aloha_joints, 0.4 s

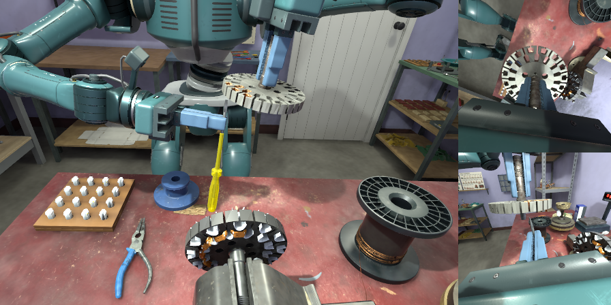R joints 60 36 -77 101 -38 23 -88, 454 70 246, 9 99 -10, 98 -7 17, 3. L joints 100 42 -80 104 -75 97 -10, 434 144 321, -1 -14 -99, 96 27 -5, 17. Torso joints 392. Base. Camera 844 77 432, -85 3 -53, 0 100 4
[1.741, 0.738, -1.402, 1.813, -1.306, 1.695, -0.167, 0.15, 1.042, 0.621, -1.340, 1.756, -0.660, 0.405, -1.538, 0.03, 0.392, 0.000, 0.000, 0.000]

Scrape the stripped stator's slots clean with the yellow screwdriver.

[1.746, 0.737, -1.398, 1.810, -1.301, 1.701, -0.158, 0.00, 1.091, 0.636, -1.360, 1.801, -0.662, 0.373, -1.481, 0.00, 0.393, 0.000, 0.000, 0.000]
